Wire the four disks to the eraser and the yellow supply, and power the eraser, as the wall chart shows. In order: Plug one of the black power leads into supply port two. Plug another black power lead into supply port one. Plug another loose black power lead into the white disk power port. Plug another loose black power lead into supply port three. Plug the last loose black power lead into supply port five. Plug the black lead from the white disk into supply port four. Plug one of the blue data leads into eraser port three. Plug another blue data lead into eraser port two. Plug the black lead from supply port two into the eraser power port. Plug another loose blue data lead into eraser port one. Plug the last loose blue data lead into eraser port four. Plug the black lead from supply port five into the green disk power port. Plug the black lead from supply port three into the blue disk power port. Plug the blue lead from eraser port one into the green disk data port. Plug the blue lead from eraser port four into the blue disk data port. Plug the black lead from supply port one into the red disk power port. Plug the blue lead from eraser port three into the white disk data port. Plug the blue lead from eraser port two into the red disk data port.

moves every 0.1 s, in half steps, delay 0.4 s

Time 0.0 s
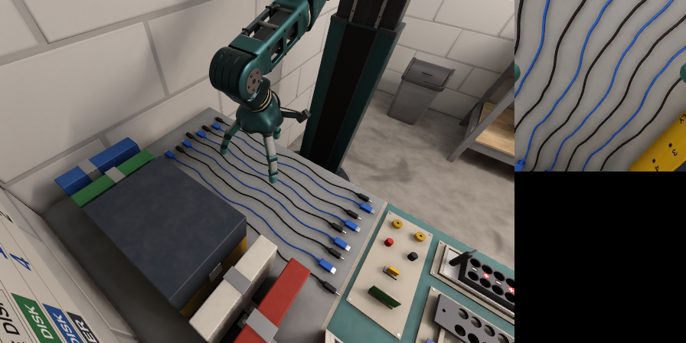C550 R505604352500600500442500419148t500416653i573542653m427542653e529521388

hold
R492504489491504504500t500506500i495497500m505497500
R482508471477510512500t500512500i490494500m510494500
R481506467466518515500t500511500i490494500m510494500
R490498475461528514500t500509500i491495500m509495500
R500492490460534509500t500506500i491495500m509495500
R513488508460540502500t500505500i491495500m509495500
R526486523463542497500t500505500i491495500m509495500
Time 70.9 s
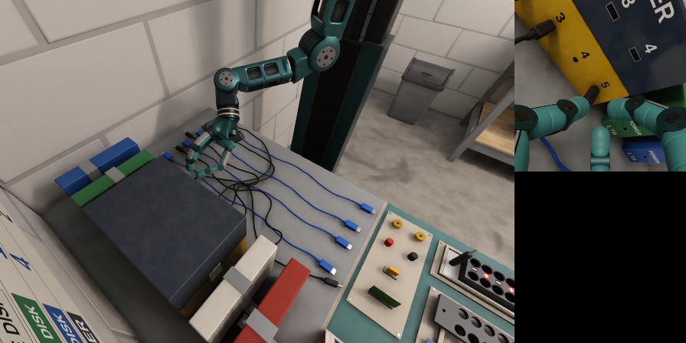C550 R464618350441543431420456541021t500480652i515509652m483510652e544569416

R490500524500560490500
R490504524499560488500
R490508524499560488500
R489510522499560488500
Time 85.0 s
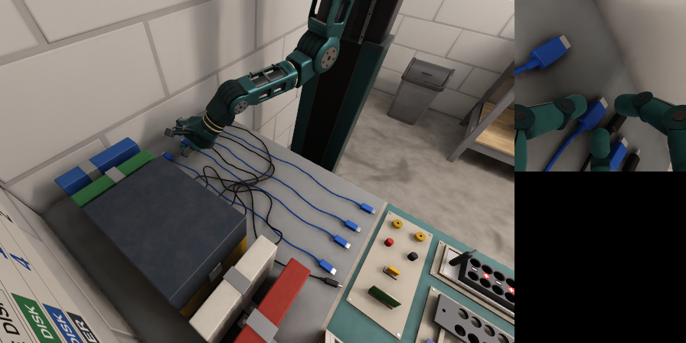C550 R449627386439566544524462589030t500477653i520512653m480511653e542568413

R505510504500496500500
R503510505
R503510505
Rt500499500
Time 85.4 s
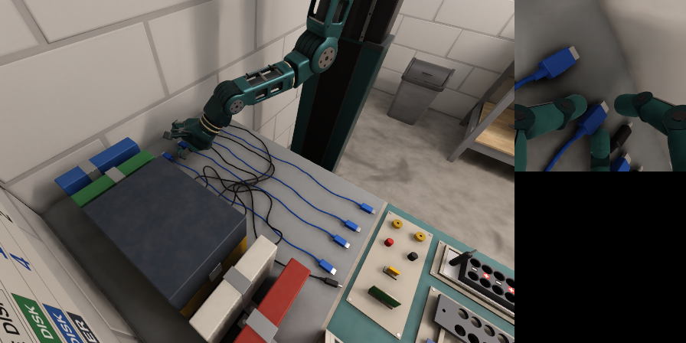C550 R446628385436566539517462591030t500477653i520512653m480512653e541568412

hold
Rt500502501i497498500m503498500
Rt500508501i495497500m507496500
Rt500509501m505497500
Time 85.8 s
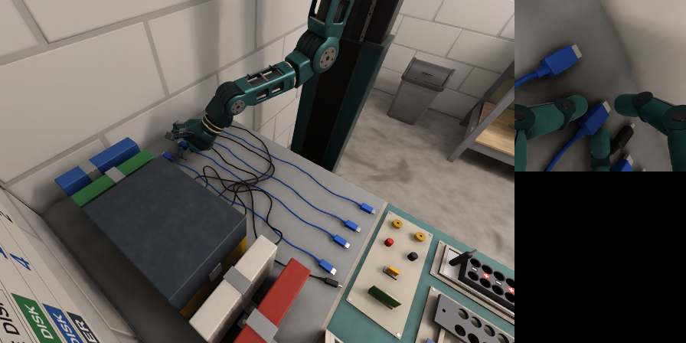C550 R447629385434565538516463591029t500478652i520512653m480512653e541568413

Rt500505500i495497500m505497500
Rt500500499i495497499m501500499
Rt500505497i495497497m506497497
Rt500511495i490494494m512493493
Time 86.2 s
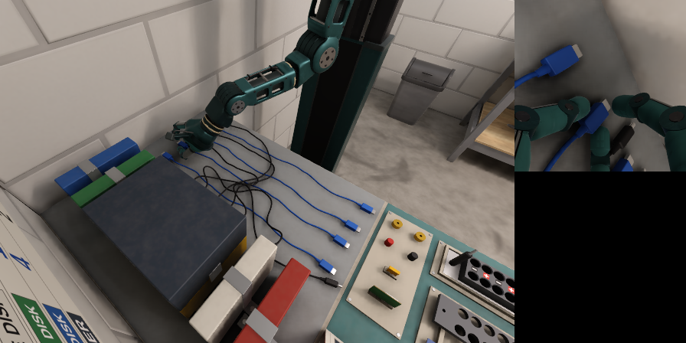C550 R447629385435565538516463591021t500482653i517510653m484510653e542568413

Rt500516493i486492491m518490490
Ri487493492m518489490
Ri493496495
Ri498499499
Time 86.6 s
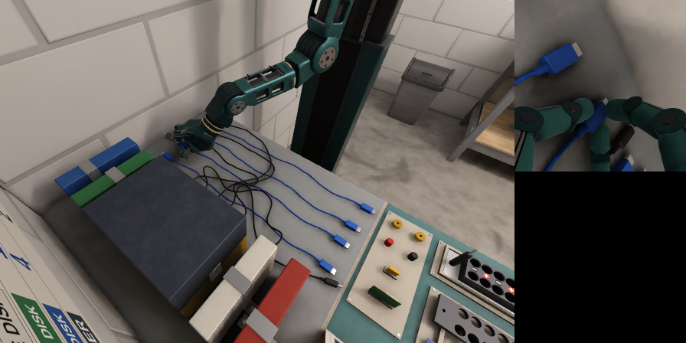C550 R447630386435566538516463591014t500484652i512507651m485509652e542568413

hold
hold
R502494499499498498500
R503484498499494498500
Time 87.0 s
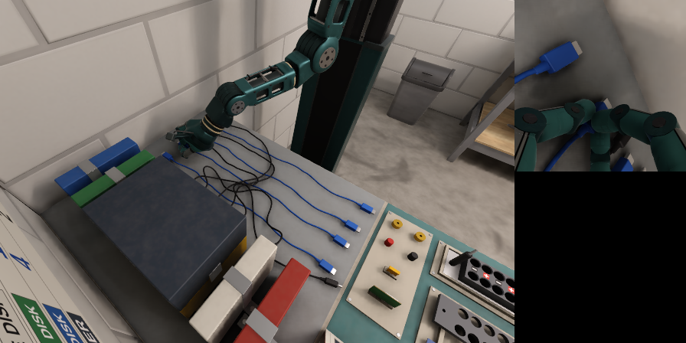C550 R447630386435566538516462591004t500486652i500500644m486508652e542568413

R511468492500486500500t500512494i501501501m515491491
R523460484500476500500t500510495i504502502m513492493
R538456471500462500500m513492493
R553460461500450500500i502501501m514492493
R562462452500442500500t500512494i498499499m515491491
R565464450500440500500t500513493i496498498m517490490
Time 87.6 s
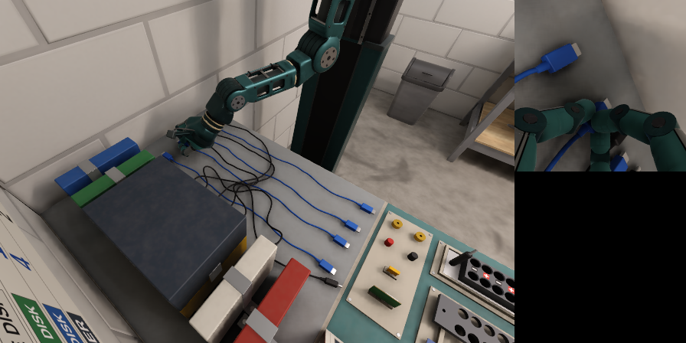C550 R448627385434566535511463592004t500486652i500500644m485508652e544569414

R565464447500440500500t500514493i496497497m518489489
R564466448500440500500i497498498
R558466443500438500500
R550468438500438500500
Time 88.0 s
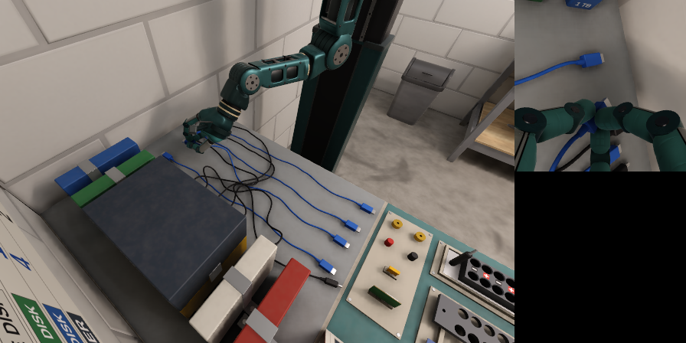C550 R458618377426566512481463591006t500486652i503502646m485509652e553569420

R541468430498440501500
R531472425500440500500
R518480424499440498500
R506490428499444498500
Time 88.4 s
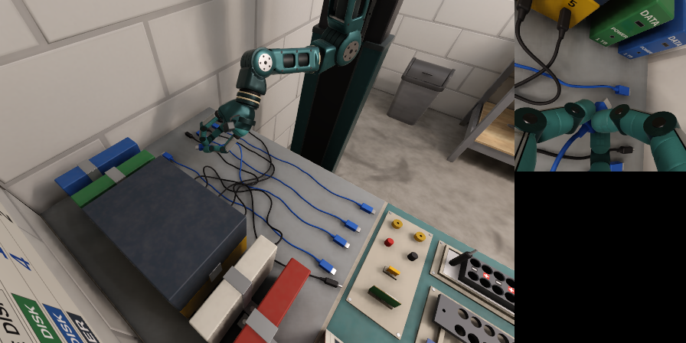C550 R471611365428566480445462575004t500486652i500500644m485508652e559568424

R492500440500454500500
R484508453500466500500t500512494i501501501m515491491
R483508468500480500500t500510495i503502502m513492493
R489506481502490499500m513492493
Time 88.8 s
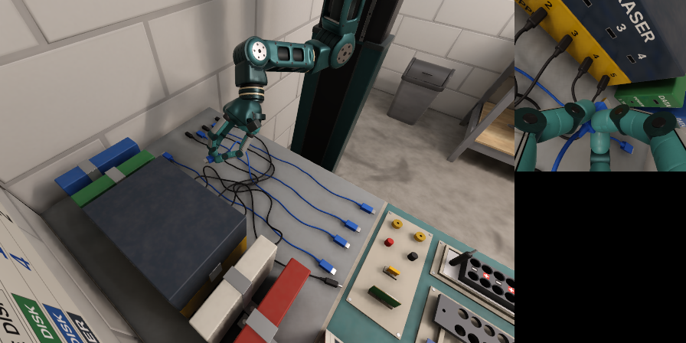C550 R478605349442566451419462545004t500486652i500500644m485508652e553569420

Rt500507497i505503503m510493495
R499500498500500500500t500506497i505503503m508495496
Rm508495496
hold
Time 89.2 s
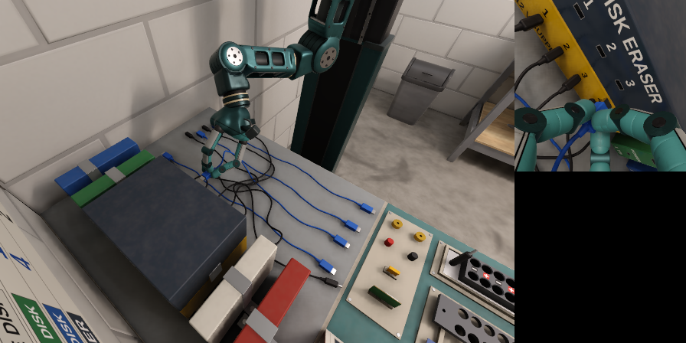C550 R476606339457565438410462523005t500486652i501501645m485508652e542568413

R499500498
R492500489
R486500480500502503500
R486500480
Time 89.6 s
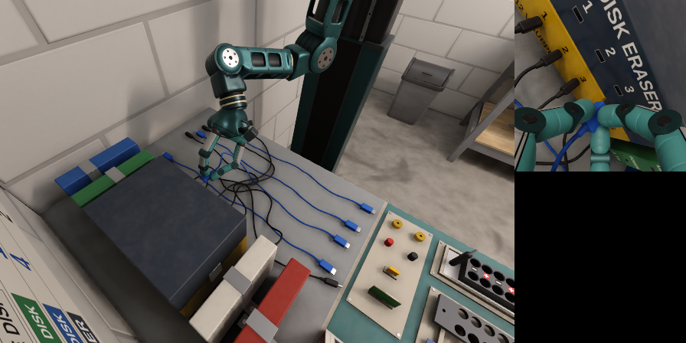C550 R476606338458566438410462522010t500485652i506504648m485509653e540568412

R491500487500500503500
R491498491
R494500495
R495500493
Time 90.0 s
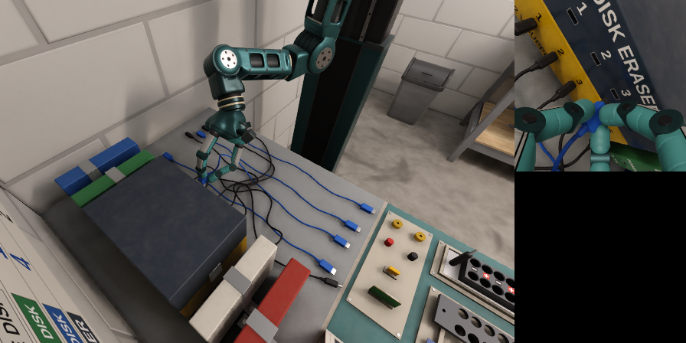C550 R474606336457565438410462522010t500485652i507504648m485509653e539568411

R495500493
Rt500507497i499500500m510494495
Rt500509497i497499499m512493494
Rt500510496i496498498m513492493
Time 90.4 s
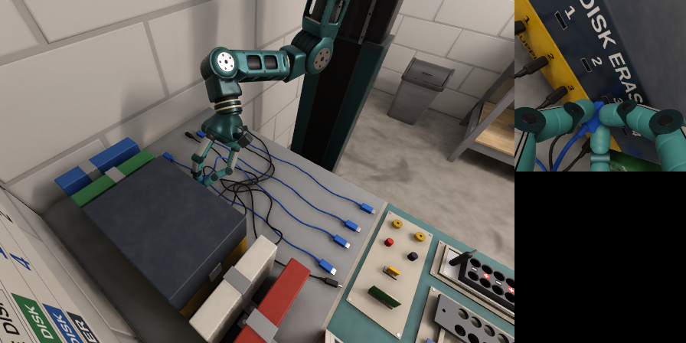C550 R473606333456565438411461522010t500485652i507504648m485509653e537568410

Rt500511495i495497497m515491492
Rt500515493i492496495m519489489
R495498493500502500500t500518490i490494493m523487485
R493496490500504500500
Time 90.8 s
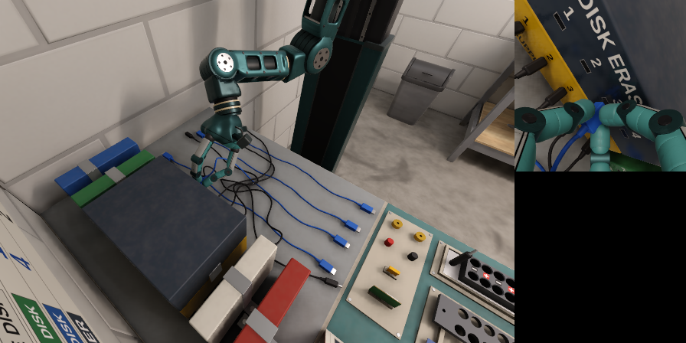C550 R472606333456565438411461522010t500485652i507504648m485509652e537567409

R492502489498506501500i494497496m523486485
R489508488498506501500
R489500488
R489490488
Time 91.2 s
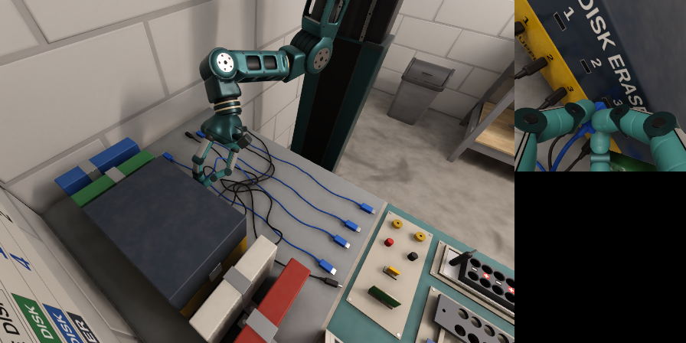C550 R473606333456565438411461522004t500486652i500500645m485508652e536567409

R489498488
R489510488
R489502488
R491492491
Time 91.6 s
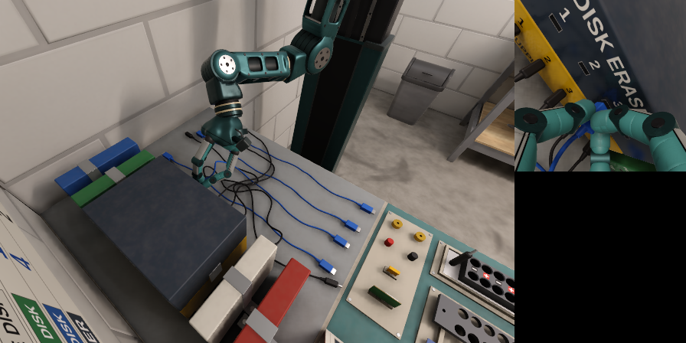C550 R472606332454565439411461525004t500486652i500500644m486508652e536567409

R491498491
R491508491
R491502491
R491492491
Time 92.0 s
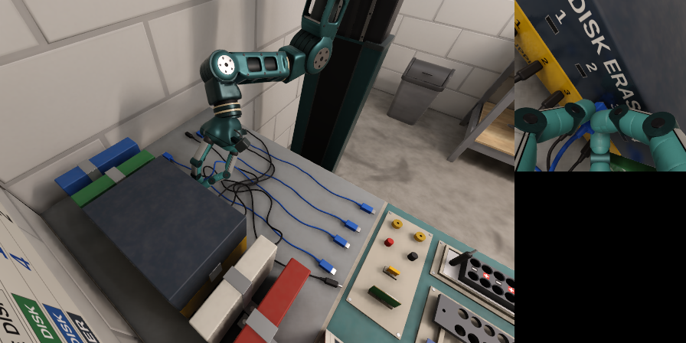C550 R472606332454565439411461525004t500486652i500500644m486508652e536567408

R490500490
R490508490
R491500491i496498497m522486485
R490492490m522486485
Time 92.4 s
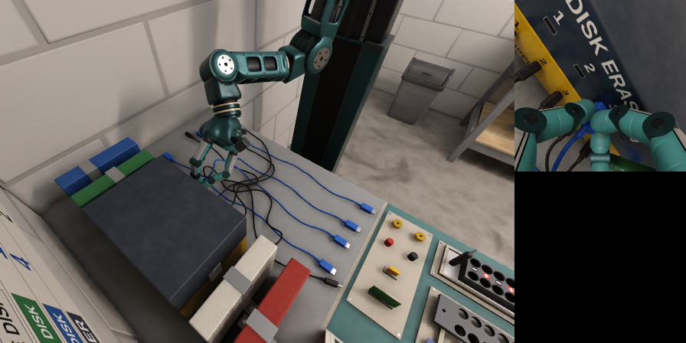C550 R472606331454565439411461525004t500486652i500500644m486508652e536567408

R489500488t499518490i496498497m522486485
R490506490t499518490m522485485
Ri497499499m522486486
R490500490m522486486
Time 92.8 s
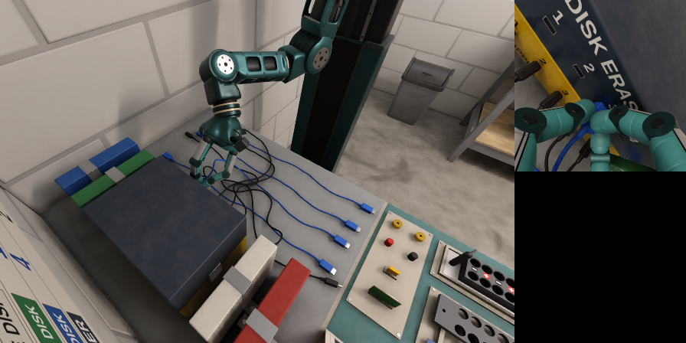C550 R471606331454565439411461525004t500486652i499500644m486508652e536567408

Rt499518490i496498498m522485485
Rt499518490m522485485
Rm522485486
Rm522485486
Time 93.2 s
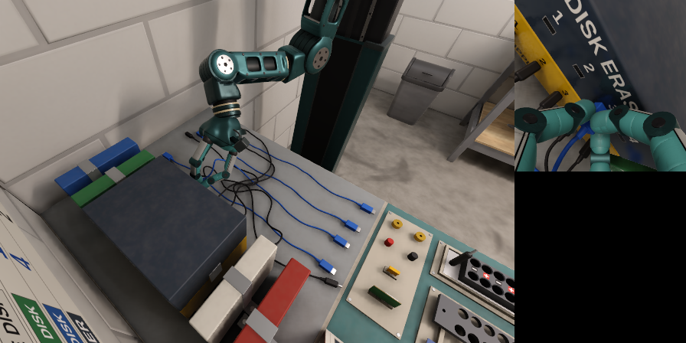C550 R471606331454565439411461525004t500486652i500500643m486508652e535567408

R491500491t499513494i498499499m510492494
R497500495t500505498i499500500m506496497
R501500502t500499500i501500500m499500500
R502500506t500499500i501501500
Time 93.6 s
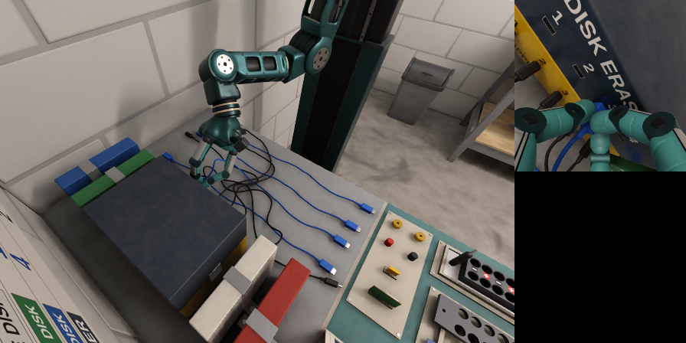C550 R471606331454565439411461525004t500486652i499500643m486508652e535567408

R504498509t500498499i502501500m499501499
R510496515t500498499i503502500m499501499
R517490520t500495500i508504503m496503500
R522480528t500494500i512507506
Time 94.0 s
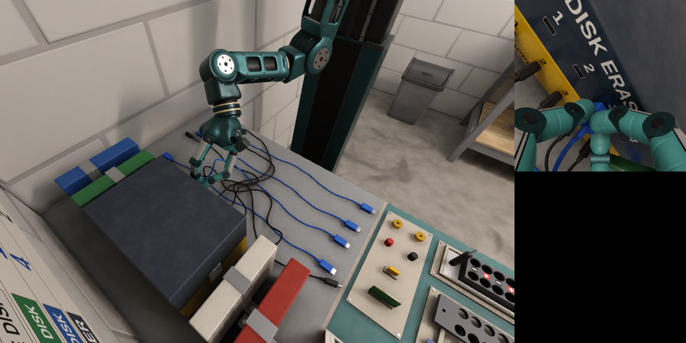C550 R471606331454565439411461526006t500485653i499500644m484509652e536567409

R525472532t500496500i513508507
R516478523i511506506m500500501
Ri508504503m501500500
R500500500i505503502
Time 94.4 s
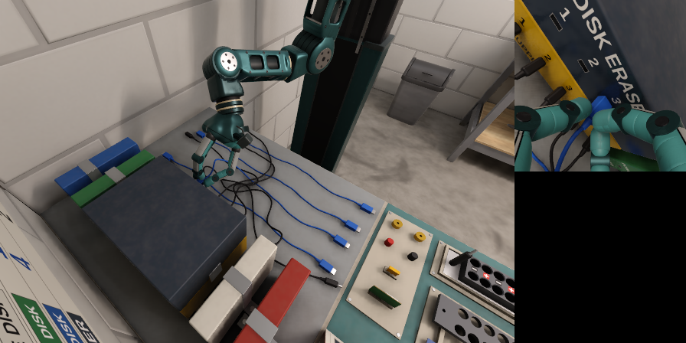C550 R473605334454565439412461526011t500481652i503502644m483510652e539568410

hold
hold
hold
R499500498
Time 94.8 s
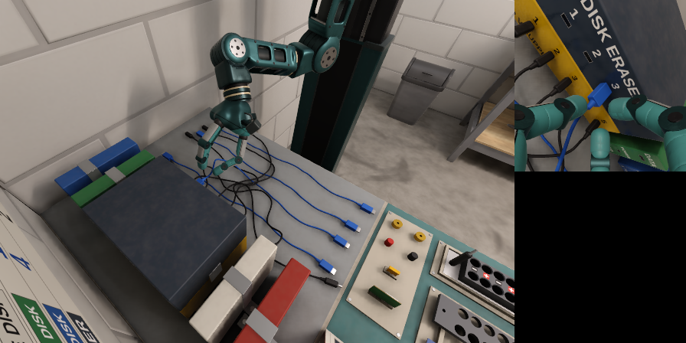C550 R477601339454564439412461526026t500478652i516509651m480511653e542568413

R495500493 B497500500
R491500487 B493500500
R489500484 B489500500
R487498482 B487500500
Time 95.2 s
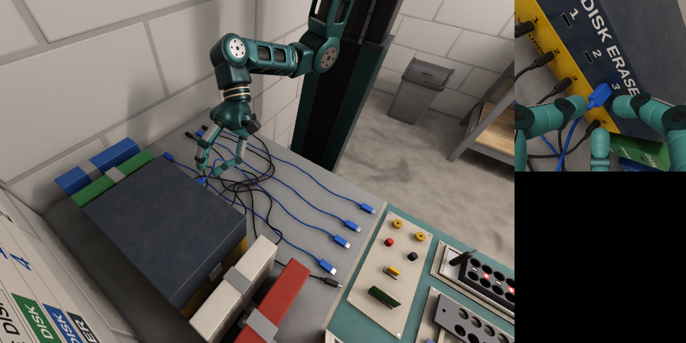C550 R477601338454565439412461526028t500478652i519511652m481511652e542568413

R486498480 B486500500
R485498479 B486500500
R485500479 B488500500
R487500482 B490500500
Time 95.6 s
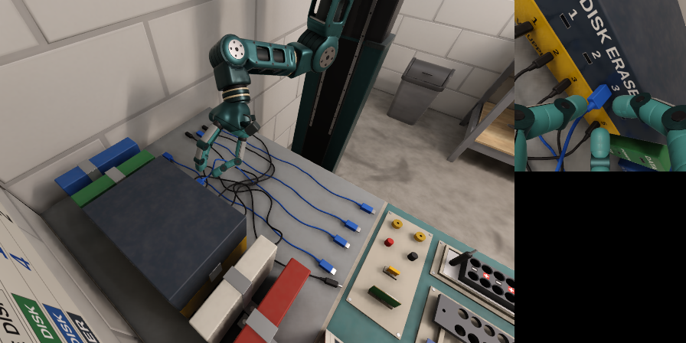C550 R476601338454565439412461526028t500478652i519511652m481511652e542568414

R491500487 B493500500
hold
hold
hold
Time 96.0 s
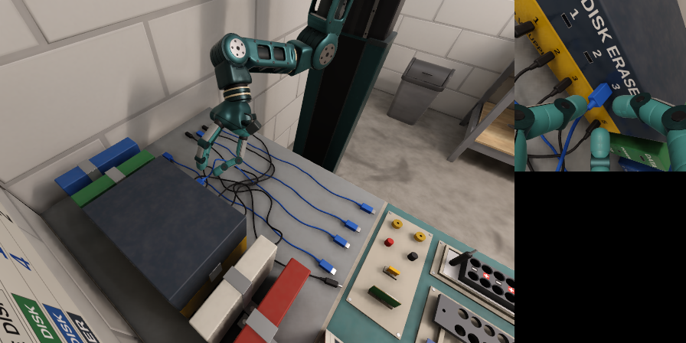C550 R477601338454565439412461526028t500478652i519511652m481511652e541567415

hold
R500498500
Re499512498
Re496522498
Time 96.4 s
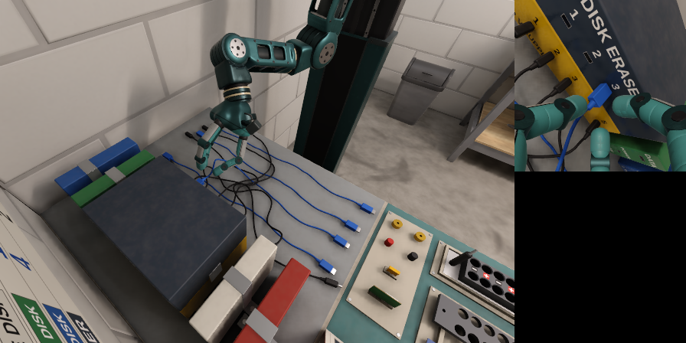C550 R477601338454565439412461526028t500478652i519511652m481511652e541567416

R500500500e495526496
R499500498e496520498
hold
hold
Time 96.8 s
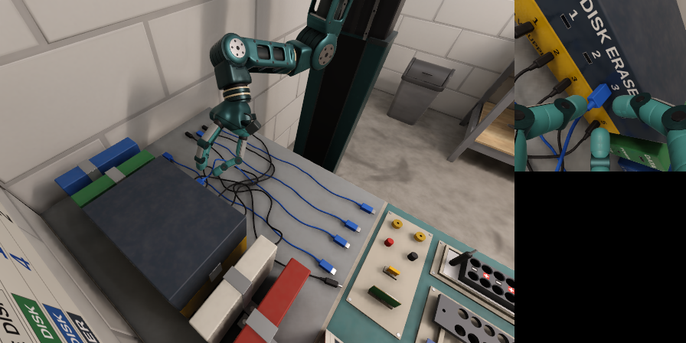C550 R477601338454565439412461526028t500478652i519511652m481511652e541568415

hold
hold
R502500510502508499500t500501500
R506500523503516498500t500503499i496498498m504498498
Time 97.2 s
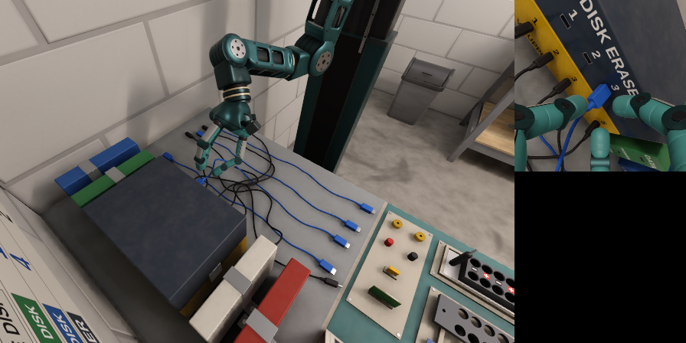C550 R476601338454565439412461526028t500478652i519511652m481511652e540572415

R513498540504528495500t500501500i500500501m501500500
R519498555507540493500t500503499i496498498m505497498
R520498567509550491500t500506498i492495497m508495497
R517504573510554493500t500499501i501501501m499501501
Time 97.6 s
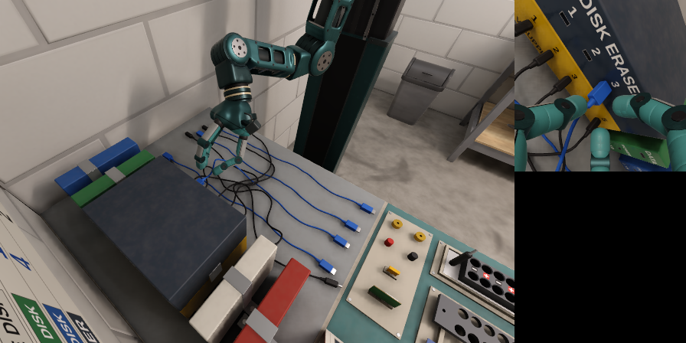C550 R477601340452565441412461529027t500478652i519511652m481511652e540572415

R512516572509556496500
R506526571509558496500
R502536569507558500500
R500542570507558503500
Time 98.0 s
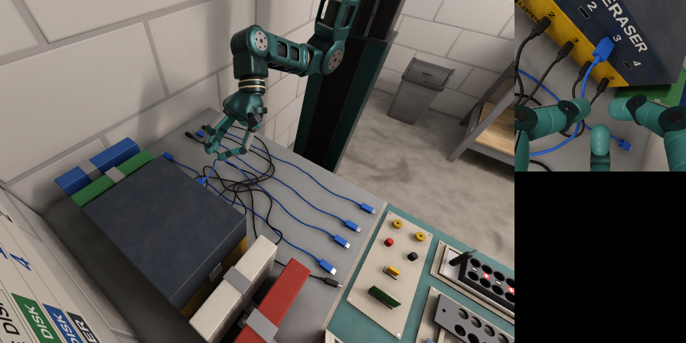C550 R480601352441571461422464551015t500483651i513508650m487507650e549573421

R505544570505558504500
R508542570503560505500
R509538572502558506500
R508536575501558509500
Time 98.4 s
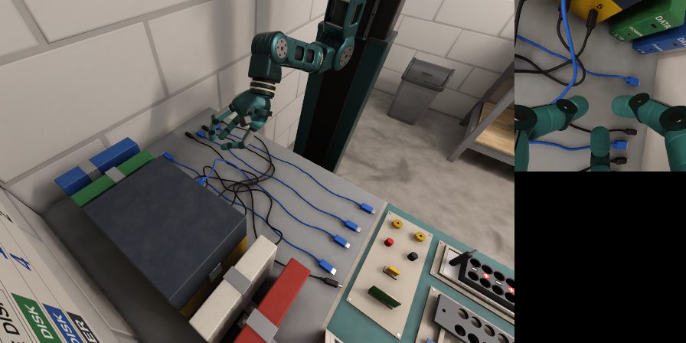C550 R481607367432573491448461576025t500479653i518511653m482510652e557574428

R507534573500558510500
R502532569498558511500
R492530562497552509500
R484528550496546508500
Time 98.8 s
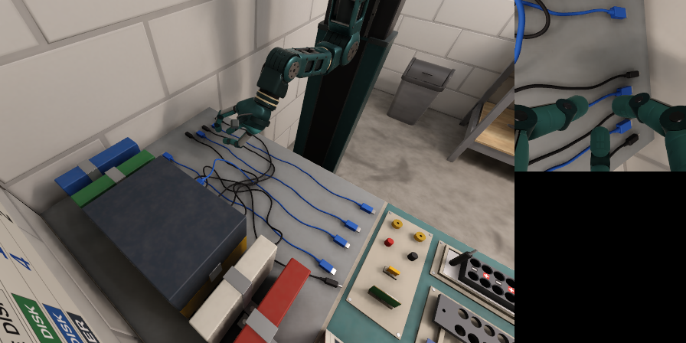C550 R482615383432571521484458589026t500479653i518511653m482510652e563573434

R481522535496534508500
R485514520497522507500
R492508510500512503500
R497502502
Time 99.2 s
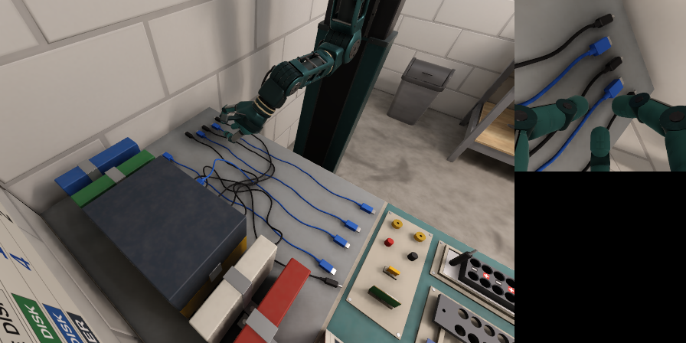C550 R482621398440567545522460589026t500479653i518511653m482510652e565573436

hold
hold
R491504509
R481510518
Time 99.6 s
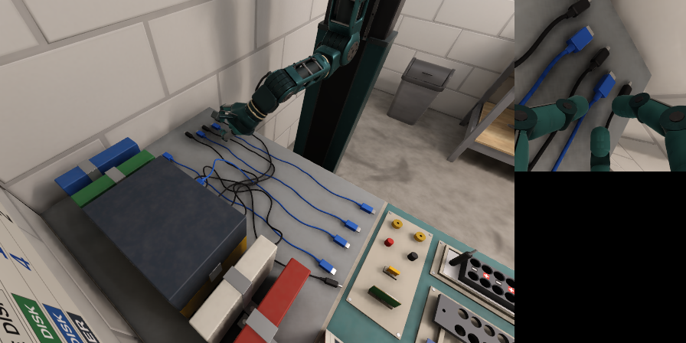C550 R479624402445565552536462585026t500479653i518511653m482510652e563573434

R473514528
R470516531
R469518529500502500500
R473516524
R483514514
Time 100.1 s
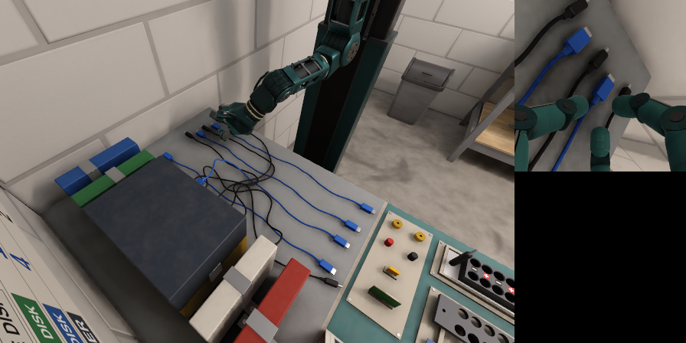C550 R477625403446566552536462585026t500479653i518511653m482510652e563573433

R492512506
R497508502
hold
Rt500497501
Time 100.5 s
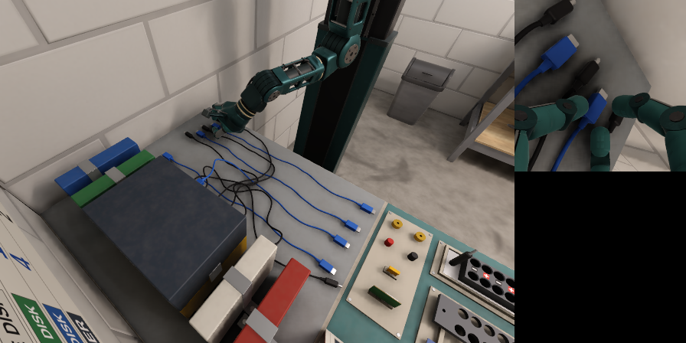C550 R471628409446566553537462585026t500479653i518511653m482510652e562573431

Rt500501501i497498500m502499500
Rt500503501i495497500m504498500
Rt500503501
Rt500504500i495497499m504498500
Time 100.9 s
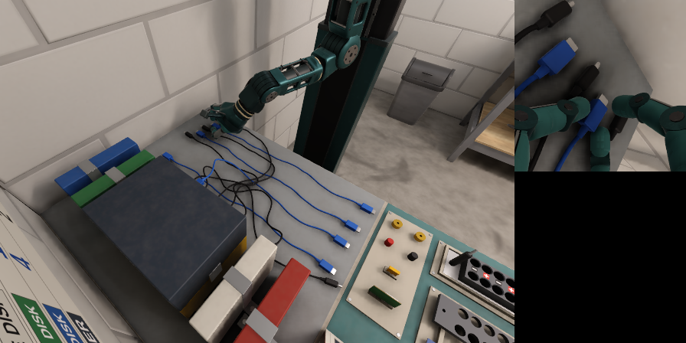C550 R470629410446565552537462585024t500481652i518511653m482510652e562573430

Rt500503499i495497498m505497498
Rt500509496i489494494m512493494
Rt500513493i484491490m518490489
Rt500514493i486492491m519489489
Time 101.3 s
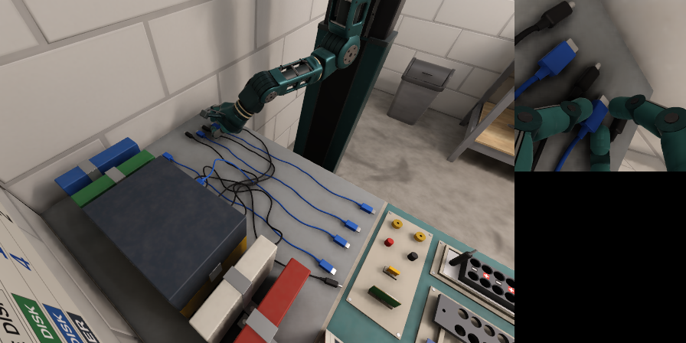C550 R470630410446566552537462585018t500483652i515508653m484509653e562573430

Rm518490490
Ri495497497
hold
hold
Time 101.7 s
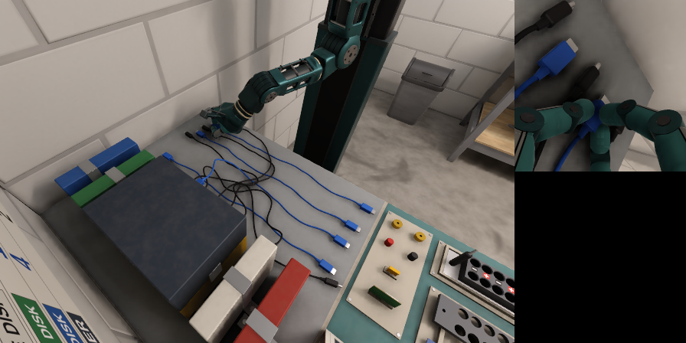C550 R470630410446565552537462585008t500485652i504503648m486508652e562573430

R503494500500498500500
R503484498500494500500
R505470487500488500500t500511495i498499500m515491492
R508460470500478500500t500509496i501501501m512493493
R517458447500466500500
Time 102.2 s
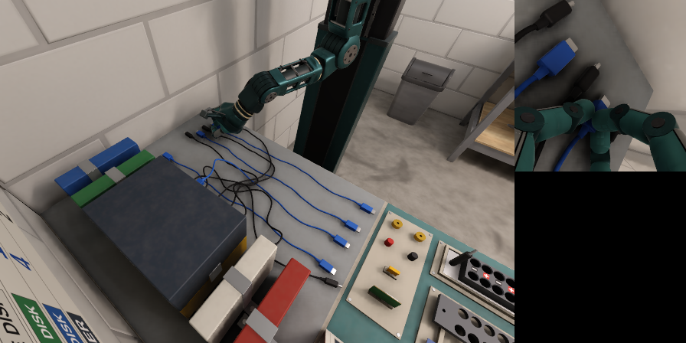C550 R470630410446565553537462585005t500485652i501500645m486508652e562573430

R523462428500456500500
R526466411500448500500
R528468405500444500500t500511495i498499499m514492493
R527468403499442498500t500512494i496498497m516491491
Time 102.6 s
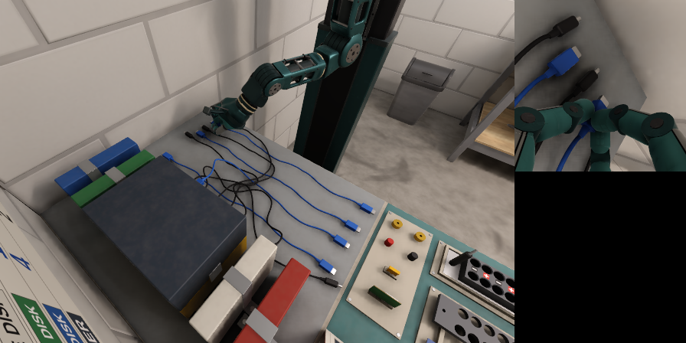C550 R471623406440565546527462589005t500485652i501500646m486508652e564573432

R527468403499442498500t500514493i494497496m517490490
R525462407500442500500
R526454408500442500500m518490490
R524450412500444500500i496498497
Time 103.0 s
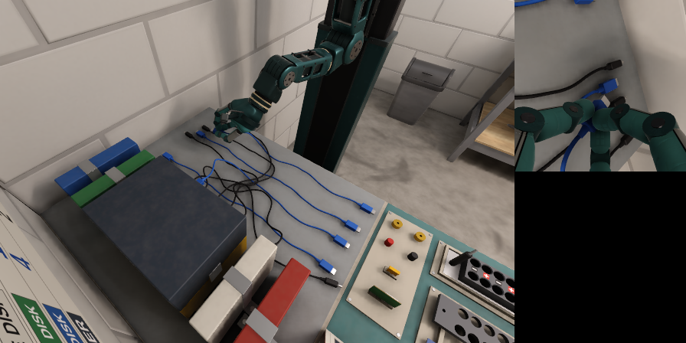C550 R477616387427565521493462592005t500485652i501501646m486508652e566573435

R524452412499444498500
R522466409499442498500
R520482406500442500500
R514502408500444500500
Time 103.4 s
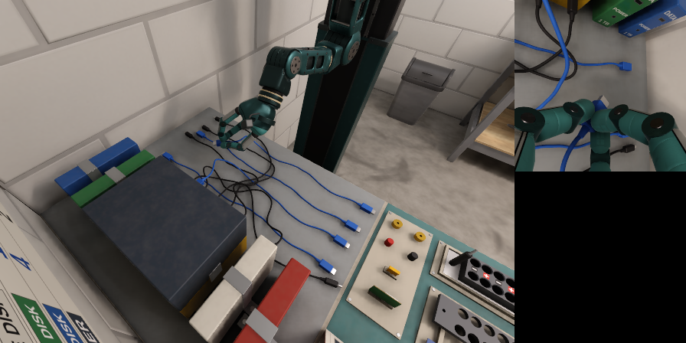C550 R482608367425565490456462581004t500485652i500500645m486508652e563573434

R504516412500448500500
R491522428499458498500
R484520445499468498500
R483512465500482500500
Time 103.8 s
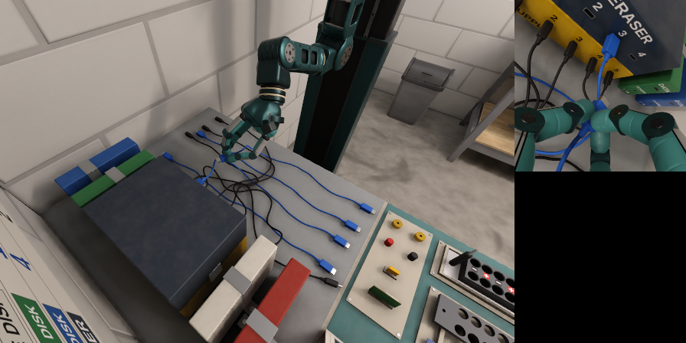C550 R487602347435565462428462558004t500485652i500500645m486508652e557574427

R489506481500492500500t500509495i501501501m513493493
R495502493
R499500498
hold
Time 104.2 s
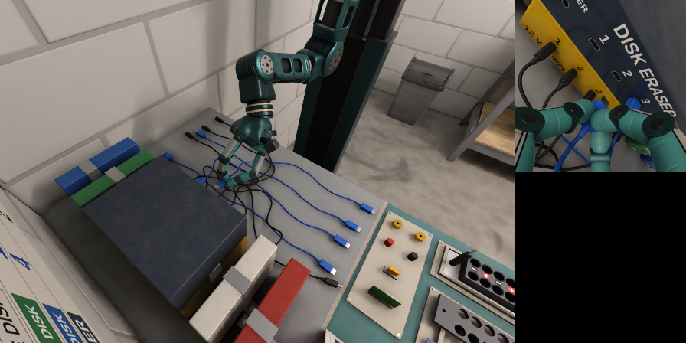C550 R486606333448565445415462536004t500485652i500500645m486508652e547573418

hold
R493500490498498501500
R485500481497498502500
R485500481497498502500
